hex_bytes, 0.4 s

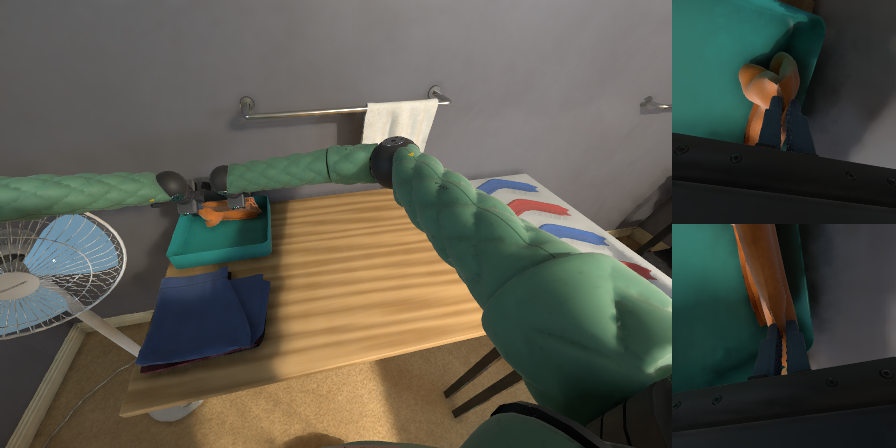R -352 596 756, -12 81 57, -17 -59 79, 7. L -503 596 724, -12 81 57, -16 -59 79, 7. Base. Camera 1492, 0 69 72, 100 -1 0

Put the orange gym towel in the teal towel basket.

7FE6A47C78AF7F880EF5B7F96A17C58AB7FB7FAF4A800800800
